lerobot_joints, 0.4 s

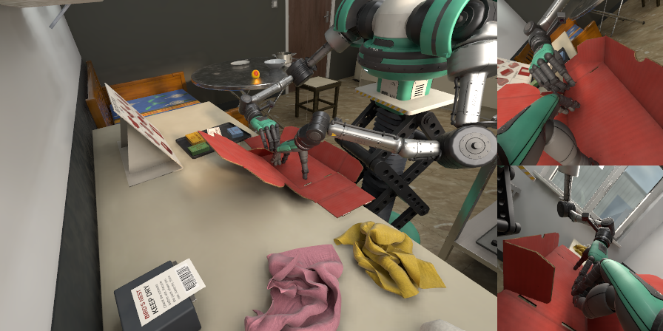R joints 42 30 -49 73 114 -74 -90, 439 -31 840, -12 48 -87, -22 84 50, 0, tips 14 39 124, 22 48 125, 4 50 124, -12 50 121, -28 53 110. L joints 21 33 -32 106 59 -69 -38, 423 79 815, 2 -2 -100, -31 95 -2, 96, tips 14 10 123, 21 -104 125, 5 -106 125, -13 -107 122, -28 -105 102. Torso joints 288. Base. Camera 717 743 1298, -18 -82 -54, -96 26 -8
{"right_j1.pos": 42.0, "right_j2.pos": 30.1, "right_j3.pos": -49.3, "right_j4.pos": 73.4, "right_j5.pos": 114.1, "right_j6.pos": -74.2, "right_j7.pos": -90.0, "right_grip.pos": 0, "right_thumb_x.pos": 13.7, "right_thumb_y.pos": 39.0, "right_thumb_z.pos": 123.6, "right_index_x.pos": 21.5, "right_index_y.pos": 48.1, "right_index_z.pos": 124.9, "right_middle_x.pos": 3.7, "right_middle_y.pos": 49.7, "right_middle_z.pos": 124.4, "right_ring_x.pos": -12.2, "right_ring_y.pos": 49.8, "right_ring_z.pos": 121.4, "right_little_x.pos": -27.8, "right_little_y.pos": 53.0, "right_little_z.pos": 109.5, "left_j1.pos": 20.8, "left_j2.pos": 32.6, "left_j3.pos": -32.3, "left_j4.pos": 105.8, "left_j5.pos": 59.0, "left_j6.pos": -68.9, "left_j7.pos": -38.0, "left_grip.pos": 100, "left_thumb_x.pos": 14.5, "left_thumb_y.pos": 9.9, "left_thumb_z.pos": 122.6, "left_index_x.pos": 21.2, "left_index_y.pos": -104.0, "left_index_z.pos": 124.8, "left_middle_x.pos": 4.5, "left_middle_y.pos": -105.6, "left_middle_z.pos": 125.0, "left_ring_x.pos": -12.6, "left_ring_y.pos": -107.2, "left_ring_z.pos": 122.0, "left_little_x.pos": -28.2, "left_little_y.pos": -104.5, "left_little_z.pos": 102.2, "t1.pos": 287.8, "forward.pos": 0.0, "left.pos": 0.0, "turn_left.pos": 0.0}

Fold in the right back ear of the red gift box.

{"right_j1.pos": 42.0, "right_j2.pos": 31.1, "right_j3.pos": -48.4, "right_j4.pos": 76.2, "right_j5.pos": 113.8, "right_j6.pos": -73.4, "right_j7.pos": -87.3, "right_grip.pos": 0, "right_thumb_x.pos": 14.7, "right_thumb_y.pos": 42.4, "right_thumb_z.pos": 122.6, "right_index_x.pos": 22.3, "right_index_y.pos": 50.8, "right_index_z.pos": 124.7, "right_middle_x.pos": 3.7, "right_middle_y.pos": 49.7, "right_middle_z.pos": 124.4, "right_ring_x.pos": -12.4, "right_ring_y.pos": 50.9, "right_ring_z.pos": 122.0, "right_little_x.pos": -27.9, "right_little_y.pos": 53.1, "right_little_z.pos": 109.5, "left_j1.pos": 21.2, "left_j2.pos": 32.0, "left_j3.pos": -33.4, "left_j4.pos": 104.3, "left_j5.pos": 57.6, "left_j6.pos": -69.4, "left_j7.pos": -37.5, "left_grip.pos": 100, "left_thumb_x.pos": 17.5, "left_thumb_y.pos": 6.9, "left_thumb_z.pos": 123.6, "left_index_x.pos": 21.4, "left_index_y.pos": -105.9, "left_index_z.pos": 124.7, "left_middle_x.pos": 1.8, "left_middle_y.pos": -105.9, "left_middle_z.pos": 126.3, "left_ring_x.pos": -12.6, "left_ring_y.pos": -107.0, "left_ring_z.pos": 122.0, "left_little_x.pos": -28.3, "left_little_y.pos": -104.4, "left_little_z.pos": 102.3, "t1.pos": 287.3, "forward.pos": 0.0, "left.pos": 0.0, "turn_left.pos": 0.0}
